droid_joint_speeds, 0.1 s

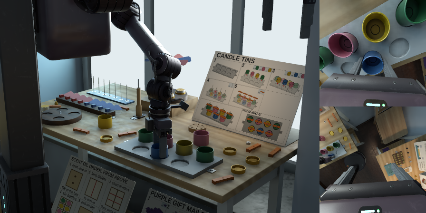R joints 0 138 -4 101 -74 46 106, 393 -473 495, 0 0 -100, 0 -100 0, 110. L joints 66 12 -114 89 -61 -23 -24, 338 9 33, 0 0 -100, -18 -98 0, 56. Torso joints 895. Base. Camera -372 -1287 665, 46 83 -31, 88 -48 0

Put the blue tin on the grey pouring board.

[0.00, 0.00, 0.00, 0.00, 0.00, 0.00, 0.00, 0.00, 0.00, 0.00, 0.00, 0.00, 0.00, 0.00, 0.00, 0.34, 0.000, 0.000, 0.000, 0.00]
